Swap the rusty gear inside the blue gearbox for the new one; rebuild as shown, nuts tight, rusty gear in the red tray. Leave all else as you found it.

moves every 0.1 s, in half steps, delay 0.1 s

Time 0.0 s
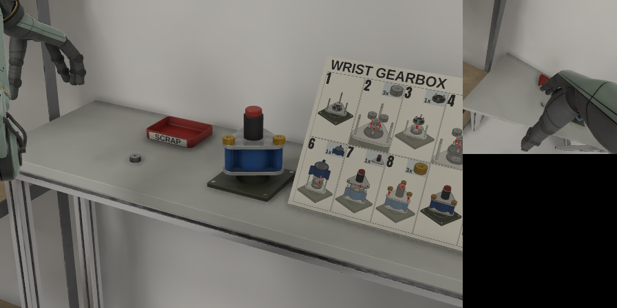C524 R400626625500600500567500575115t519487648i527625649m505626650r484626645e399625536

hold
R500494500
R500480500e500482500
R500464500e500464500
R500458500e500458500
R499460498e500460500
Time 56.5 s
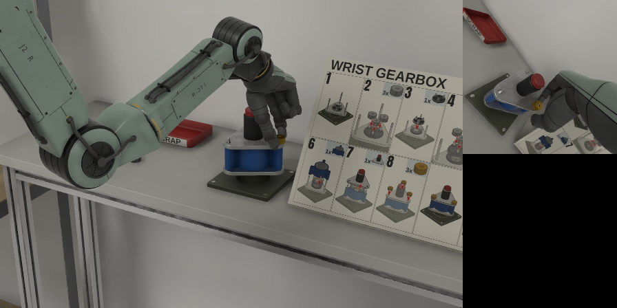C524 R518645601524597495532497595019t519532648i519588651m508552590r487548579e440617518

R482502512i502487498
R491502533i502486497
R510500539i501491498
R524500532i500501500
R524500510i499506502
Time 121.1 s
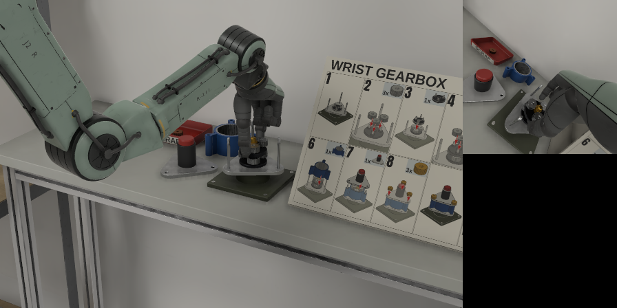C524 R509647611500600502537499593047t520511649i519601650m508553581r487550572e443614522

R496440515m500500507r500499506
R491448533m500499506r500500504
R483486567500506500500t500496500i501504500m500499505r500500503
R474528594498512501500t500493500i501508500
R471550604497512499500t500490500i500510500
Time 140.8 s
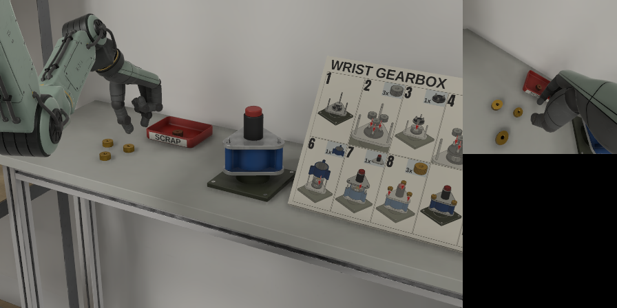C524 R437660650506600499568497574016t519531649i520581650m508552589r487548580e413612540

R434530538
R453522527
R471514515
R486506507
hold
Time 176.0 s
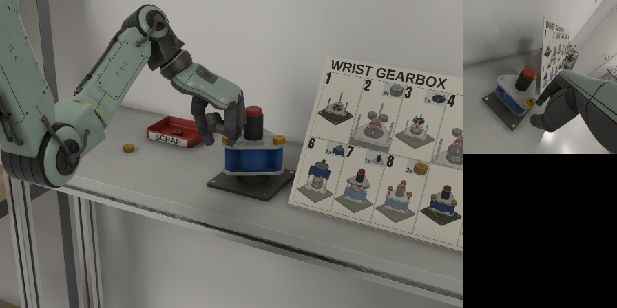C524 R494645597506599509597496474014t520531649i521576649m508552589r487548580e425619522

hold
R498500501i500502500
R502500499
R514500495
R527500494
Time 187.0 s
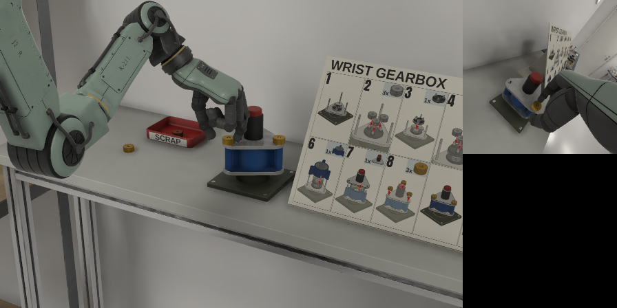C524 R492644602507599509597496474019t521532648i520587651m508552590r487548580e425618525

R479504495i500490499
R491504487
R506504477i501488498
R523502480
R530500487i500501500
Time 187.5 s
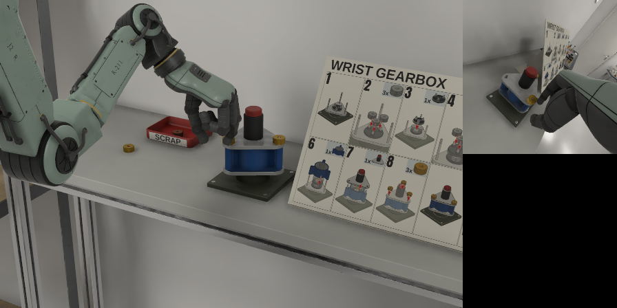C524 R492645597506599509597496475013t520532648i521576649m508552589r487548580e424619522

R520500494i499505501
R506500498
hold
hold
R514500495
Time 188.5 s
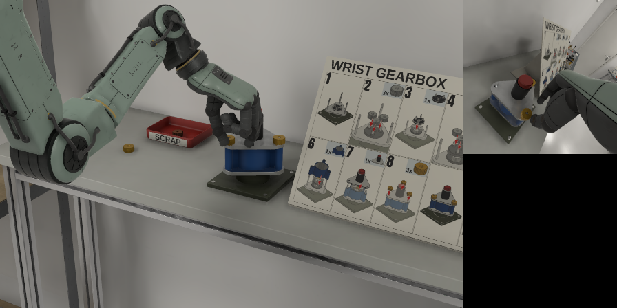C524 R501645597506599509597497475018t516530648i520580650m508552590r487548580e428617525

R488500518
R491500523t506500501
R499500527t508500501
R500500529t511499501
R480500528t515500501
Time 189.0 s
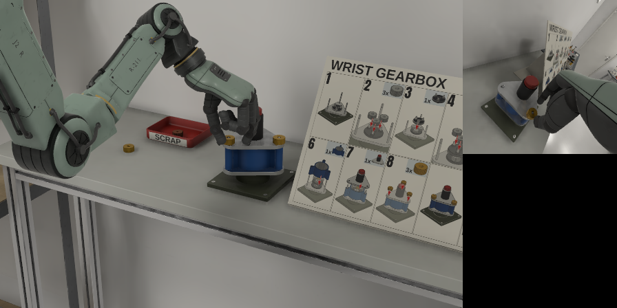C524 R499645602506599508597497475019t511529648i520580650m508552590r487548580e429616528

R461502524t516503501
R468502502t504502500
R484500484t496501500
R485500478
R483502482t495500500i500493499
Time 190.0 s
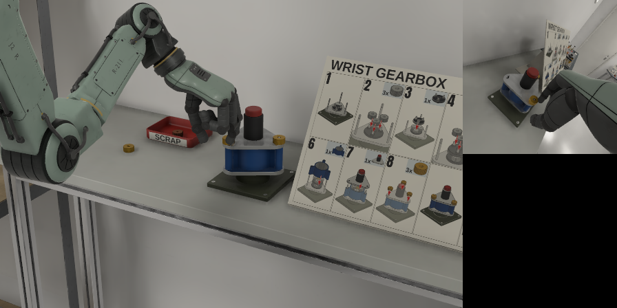C524 R490645598506599509597496474015t519531649i521578649m508552589r487548580e424619523

R530500492i500501500
R526498517i499504501
R516496538i499505501
R507496532
hold
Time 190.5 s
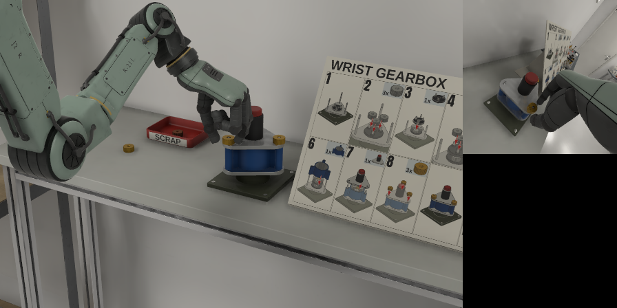C524 R496644602506599509597497475016t519531649i520580650m508552590r487548580e427617527

hold
hold
hold
R501472502
R494448506
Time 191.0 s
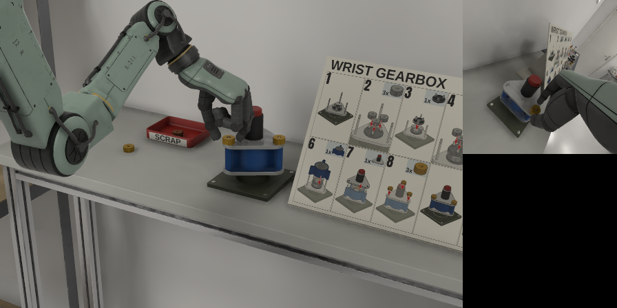C524 R496642603506599509597496474016t519531649i520580650m508552590r487548580e428616528

R466464528498496501500
R435494554494494502500
R418522568492492503500
R416540571494492502500
R417548570494492502500
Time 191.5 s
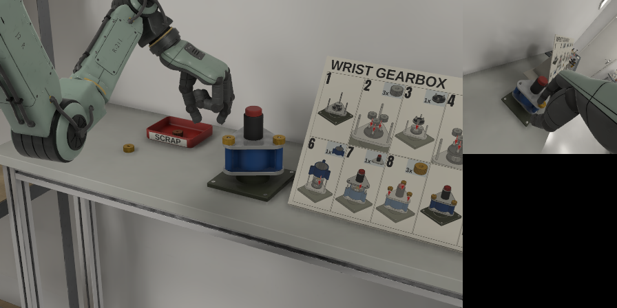C524 R479642617505600505598496480016t519531649i520580650m508552590r487548580e423613537

R418548568494490502500
R418548568494490502500
R417548570497492502500
R419546566497492502500
R424544563497492502500
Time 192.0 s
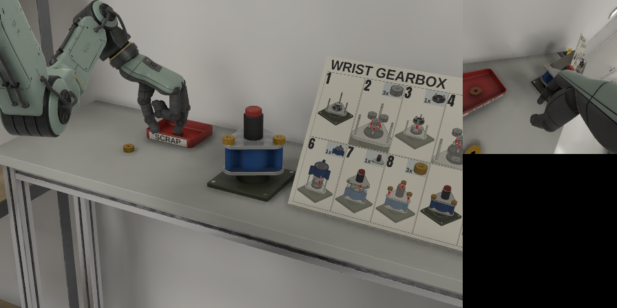C524 R456656635504600499599496488016t519531649i520580650m508552590r487548580e415606550

R432540556497492502500
R438536551497494502500
R449528542497494502500
R462520533
R477514520
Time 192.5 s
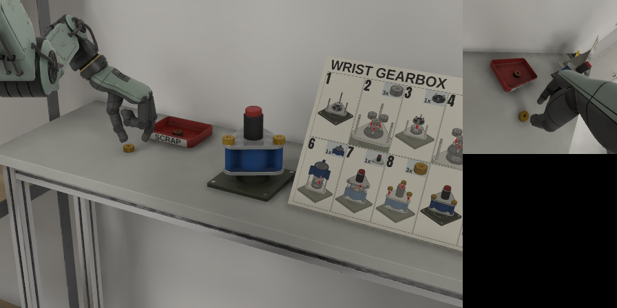C524 R440665648503600495600496494016t519531649i520580650m508552590r487548580e409594564

R490504507500498500500
R498500501
hold
hold
R501512502501500502500
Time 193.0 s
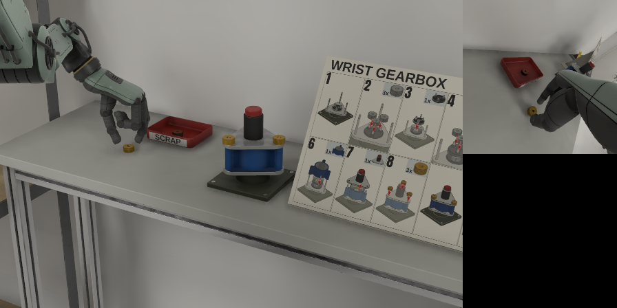C524 R439666649503600495600496495016t519531649i520580650m508552590r487548580e408592565

R502522503502500503500
R501522502
R500516500t500504500i500498500
R500510500t500507500i500495500
Ri501495500
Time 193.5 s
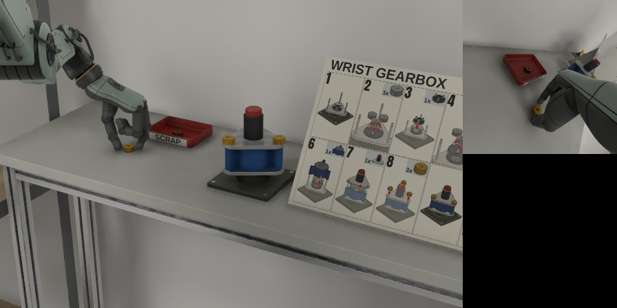C524 R439670650502600496600498495014t518533649i520579650m508552590r487548580e409591567

Rt501507499i500495500
Ri500499500
Rt502506498i501496499m500500499r500500499
Rt502508498i501493498m500499496r500500496
R503500498
R509480496m500500496r500500496
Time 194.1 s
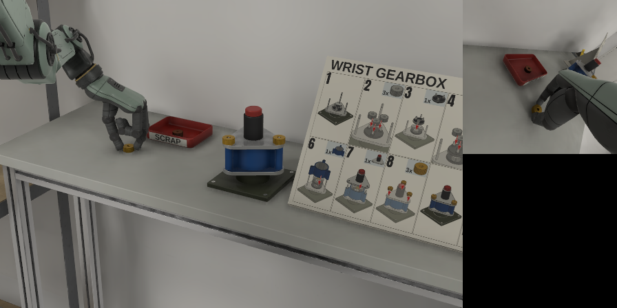C524 R439670650502600496600498495008t519537649i521576650m508552586r487549577e409591566

R517458493m500500496r500500497
R539452486500494500500m500500496r500500497
R559458477500486500500m500500496r500500497
R573460472500484500500m500500496r500501497
R585460469500482500500
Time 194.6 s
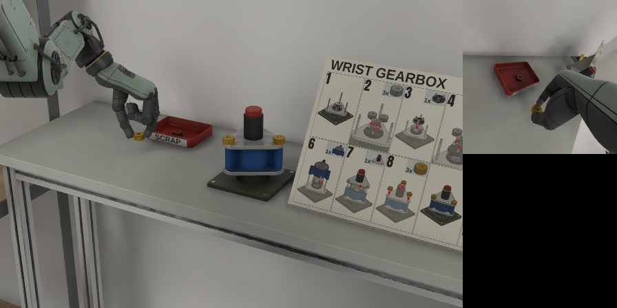C524 R449659646502600496600498501008t519537649i521576650m508552581r487549573e414601557

R595460465500480500500m500501498r500501498
R598458463500480500500
R596458464499480498500m500501499r500501498
R597460466499480498500
R597460466500480500500
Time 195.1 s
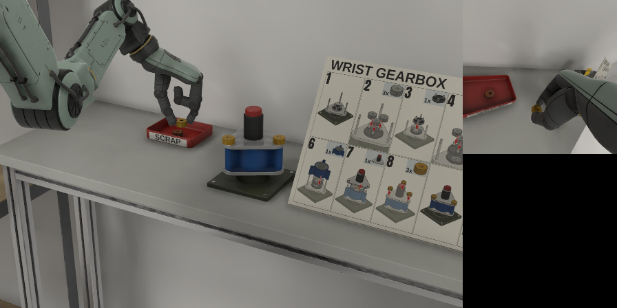C524 R478647636503600496597498523009t519537649i521576650m508553578r487550569e426607546

R597460466500480500500
R596462464500480500500
R593470466502478499500
R581484470502480499500
R556504479
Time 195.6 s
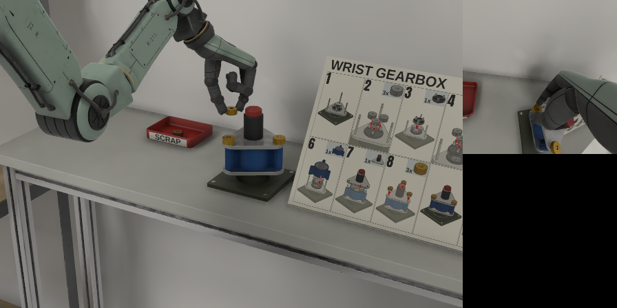C524 R504638626503600497591499542009t519537649i521576650m508553578r487551569e437608540

R532514490
R512510497
hold
hold
hold
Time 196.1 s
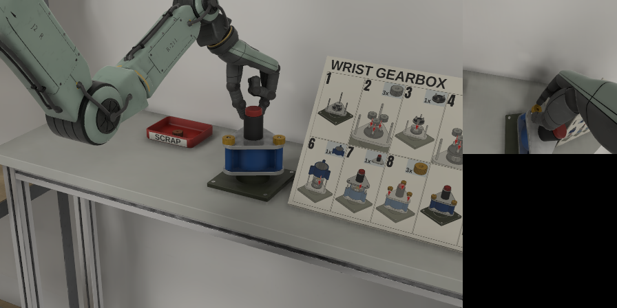C524 R508640625503600497591498542009t519537649i521576650m508553578r487551569e439608539

hold
R500502500
R500506500
R499510498
R499510498
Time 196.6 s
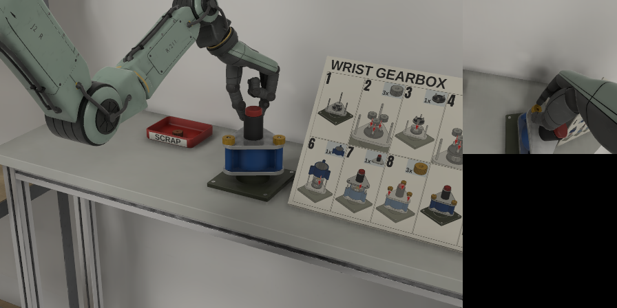C524 R508642625503600497591498542009t519537649i521576650m508553578r487551569e439608539

R500510500
R500510500
R500510500
R500508500
hold
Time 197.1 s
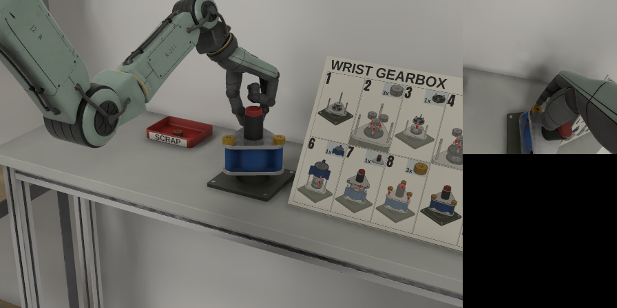C524 R508644625503600497591498542009t519537649i521576650m508553578r487551569e438609538

hold
R500502500500498500500t500505499i501495499
Rt500502500i500498500
Rt500499500i500501500
R499502498497500499500
R503502493487500495500t500499500i500501500
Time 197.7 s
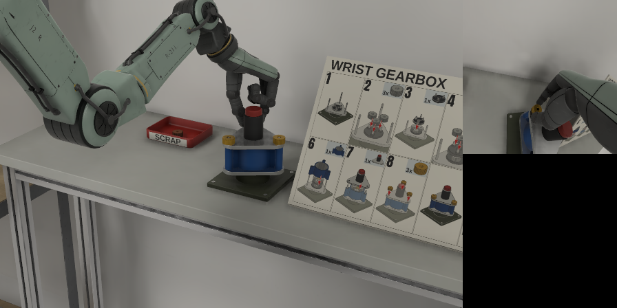C524 R508644625503600497590498543010t519536649i521577650m508553578r487551569e438609538

R507504488475500488500t500499500i500501500
R507502486472502483500t500497500i499503500
R508502487473500485500t500495500i499504500m500500501r500500501
R516502506482500491500
R521502524t500496500i500501500
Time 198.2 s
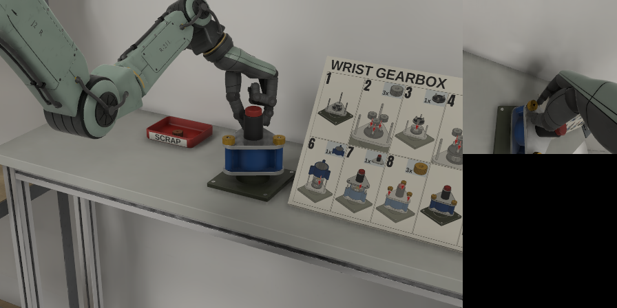C524 R511645622515596475590497543017t519531649i520581650m508553579r487551570e438605545

R510502525m500500502r500499502
R491500516t501501500m500500502r500499502
R484498516t504503500
R487498521t506504500
R495498525t506505499
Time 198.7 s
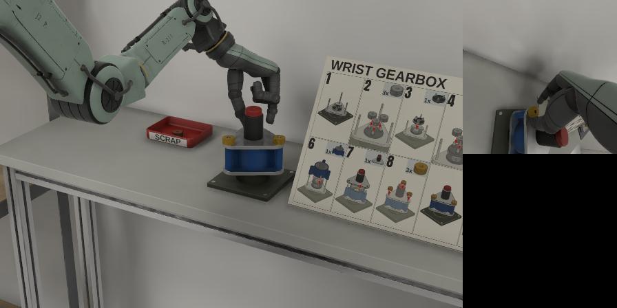C524 R511645626515595474590498543021t515527649i520581650m508553581r487550572e439602548

R500500524t507507499
R485500517t506510499
R467498505t503510499
R463498484t500504499m500500502r500500502
R472500469t498499500r500499504
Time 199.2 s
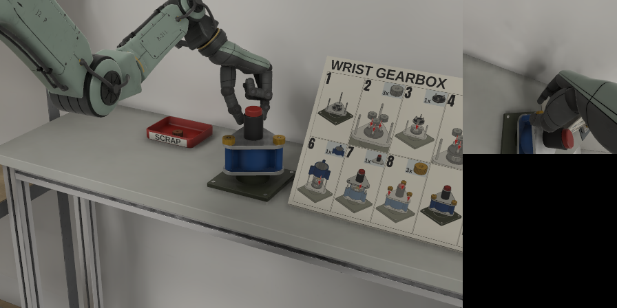C524 R505645629515595474590497543014t522534648i520581650m508553581r487550572e436603549

R490500475t497497500m500501504r500499506
R510502483m499501504
R515504480i499495499m500499505
R509502474i499494498
R502502474i500493498
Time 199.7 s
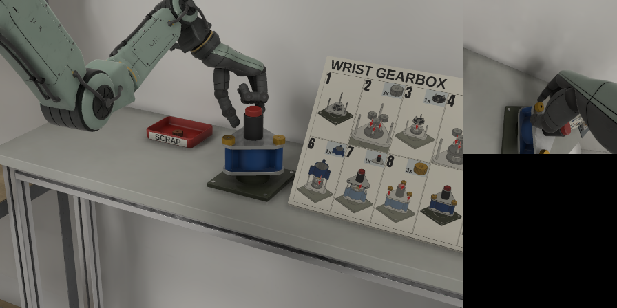C524 R505645624515596475590497543019t520532648i520587651m508552587r487549578e435606544

R500502476i500490498
R516500484i501489498
R534500496i501489498
R539500515i501493499
R531500528i500501501
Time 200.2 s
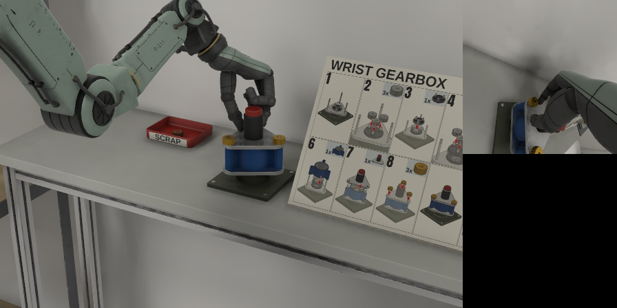C524 R511645622515596474590498543014t519531648i521576649m508552588r487549578e438605545

R508500523i499504501
R490500517i499505501m499500501r500500501
R483498518
R488498522t506504500
R497500524t506506500
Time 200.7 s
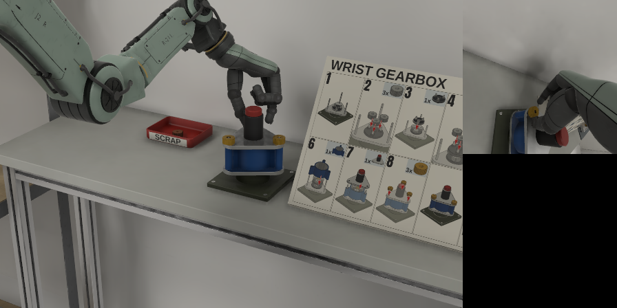C524 R510645627515595474590498543021t516526649i520581650m508552589r487549579e439602548

R500500524t507508500
R485500517t507510499
R467498505t504511499
R463500484t500505499
R470500467t498499500
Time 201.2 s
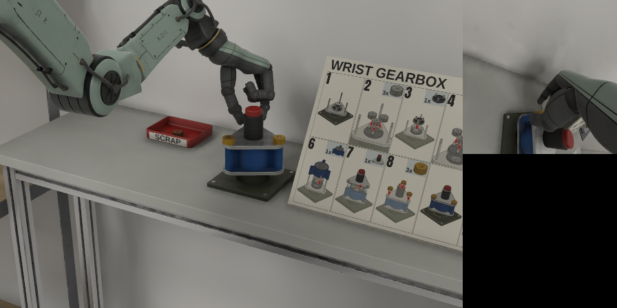C524 R506645630515596474590497543013t523535649i520581650m508552589r487549579e436603549

R491500472t497496500
R510502483m500500501
R515502480i499495499
R510500476t499499500i499494499
R502502474i499492499
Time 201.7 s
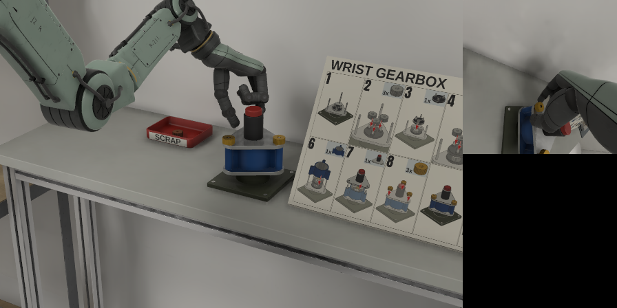C524 R505645625515596475590497544019t520532648i520587651m508552590r487549579e435606544

R499502477
R516500484i501489498
R532500493i501489498
R528502498i501492498
Ri500501500r500500501
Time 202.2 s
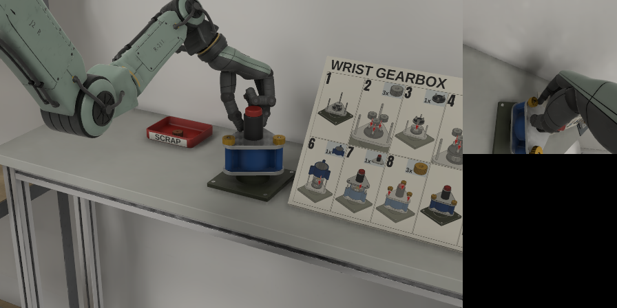C524 R510645620515596474590497543015t519531648i521577649m508552590r487549579e437606543

Ri499504501
Ri499505501
hold
Rt501501500
R506500508
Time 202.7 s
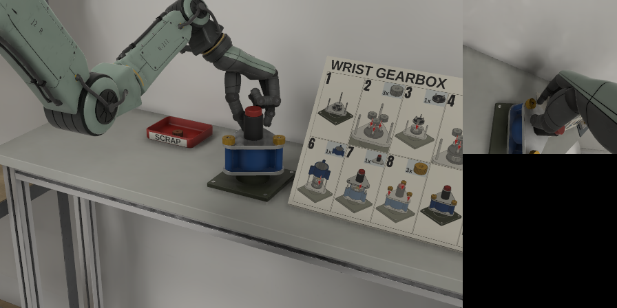C524 R510645620515596474590497543016t519531648i520580650m508552590r487549580e437606543

R518500524
R516502528
R499502520
R487500516
R485498520t505504500
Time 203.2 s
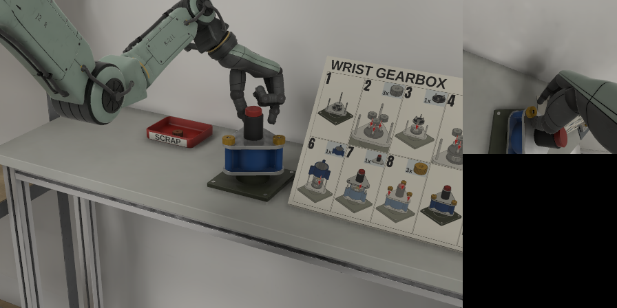C524 R512645625515595474590498543019t515528649i520580650m508552590r487549580e439603547

R491500523t506505500
R501500526t507507500
R495500521t508509499
R476500511t507512498
R465498495t503509498
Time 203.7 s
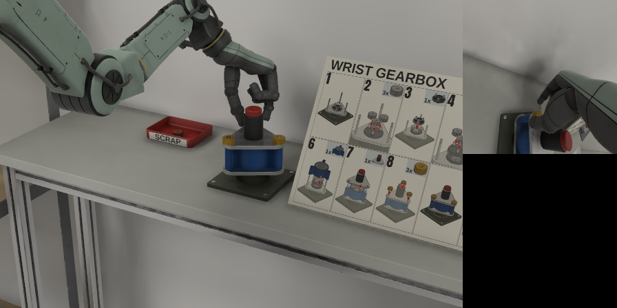C524 R509645630515595474590498543016t522531649i520580650m508552590r487549580e438601550

R463498474t498500500
R479500468t496496501
R501502480
R515504483
R516502477i499495499
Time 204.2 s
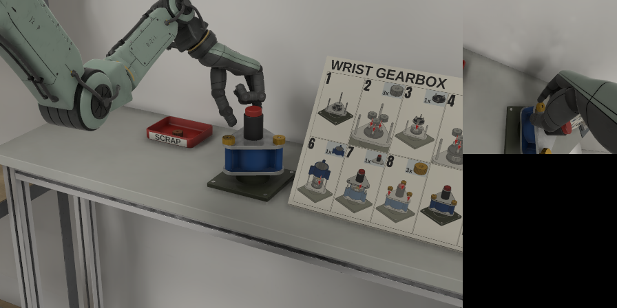C524 R504645626516596475590497544018t520532649i521585650m508552590r487549580e435605546

R508502473i499494499
R498502472i500492499
R505502479i500491499
R525502490i501489499
R538502503i501490499
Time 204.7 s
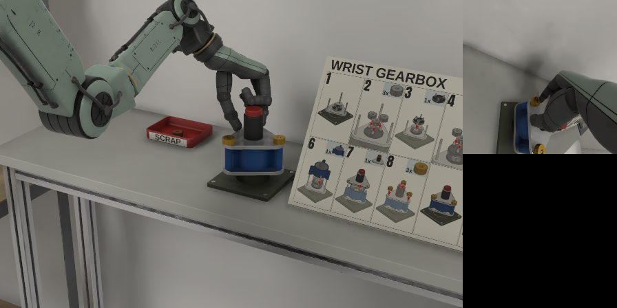C524 R508645621515596475590497543016t520531649i520580650m508552590r487549580e436607543

R539502522i500497499
R522502529i500503500
R497502521i499505500
R484500516t503503499
R485500520t505504499
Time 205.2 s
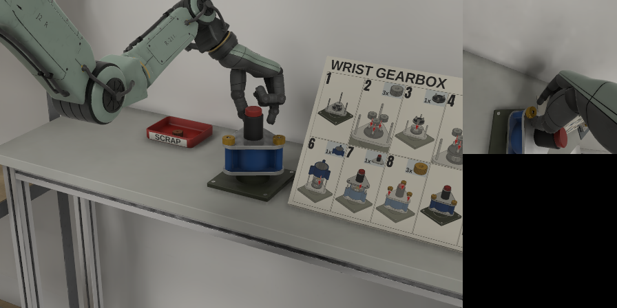C524 R511645625515595474590498543019t515528649i520580650m508552590r487549580e439603548

R492500524t506505499
R501498523t507507499
R495498521t508509499
R475500512t506512499
R463498496t503510499
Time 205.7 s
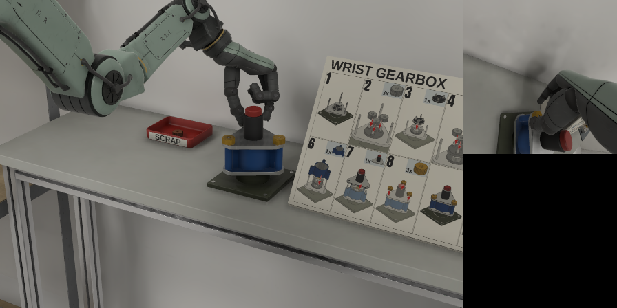C524 R508645630515595474590498543015t522533648i520581650m508552590r487549580e438601550

R465498473t499501500
R480500470t497496501
R501502480
R515504483
R516502477t499499500i500495500
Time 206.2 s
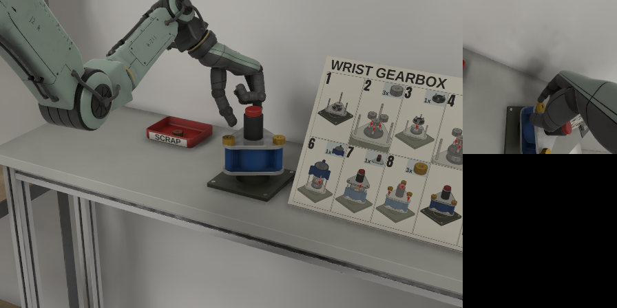C524 R504645626516596475590497544018t520532649i521585650m508552590r487549580e435605546

R507502474i499494500
R498502472i500492499
R505502479i500490499
R527502489i501488498
R539502505i501490498
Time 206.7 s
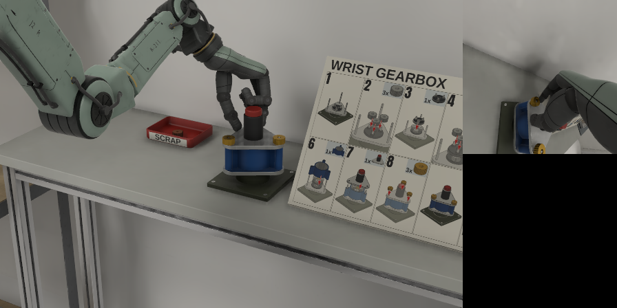C524 R507645621515596475590497543018t520531649i520583651m508552590r487549580e436607543

R539502522i500497499
R521502527i499503500
R496502519i499505501
R484500516
R485498520t505503500
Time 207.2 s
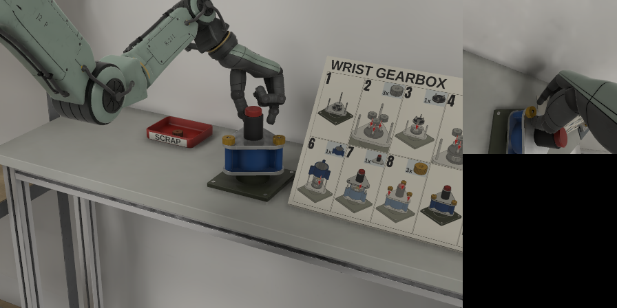C524 R512645625515595474590498543018t515529649i520579650m508552590r487549580e439603547

R492498524t506504500
R501500526t507506499
R495500521t507508499
R476500511t506511498
R463498496t503509499
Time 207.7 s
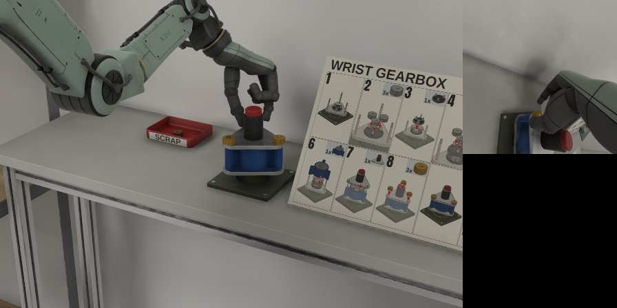C524 R509645630515595474590498543017t522530649i520580650m508552590r487549580e438601550

R463498474t499501500
R480500470t497497501
R501500480
R515502483t498497500
R516502477i499495499
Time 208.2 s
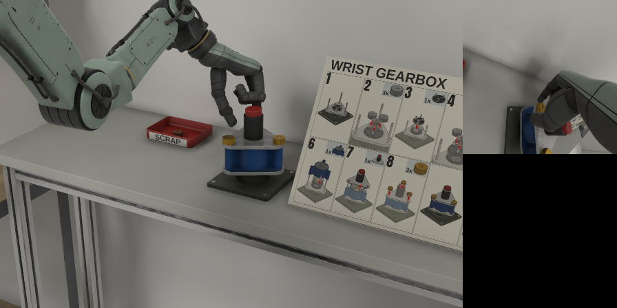C524 R504645626515596475590497544018t520532649i520585651m508552590r487549580e435605546

R508502473i499494499
R498502472i500492498
R505502479i500490498
R527502489i501489498
R533502495i501490498
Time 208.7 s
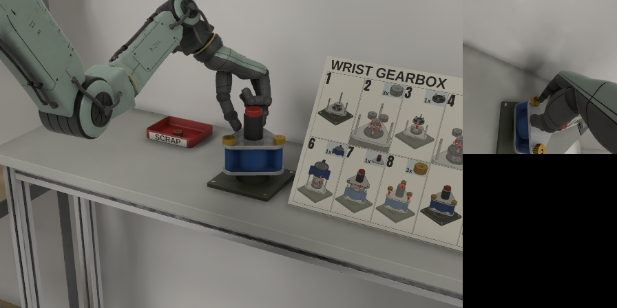C524 R507645621515596475590497543018t520530648i520582650m508552590r487549580e436607543

R519502499t499501500i500498500
Ri500503501
hold
Rt500502500i499503500
R508502509i499502500
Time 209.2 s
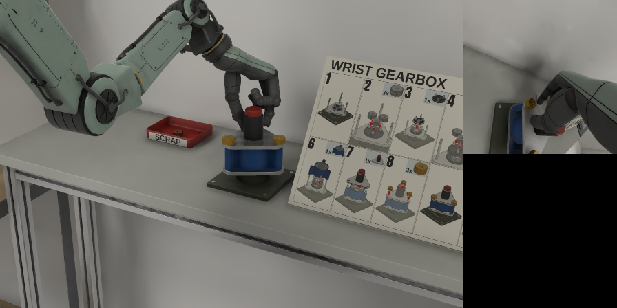C524 R510645620515596474590498543016t519531649i521580650m508552590r487549580e437606543

R520502523t501502500
R516502528
R497500521
R485500517t504503500
R485500520t506504500
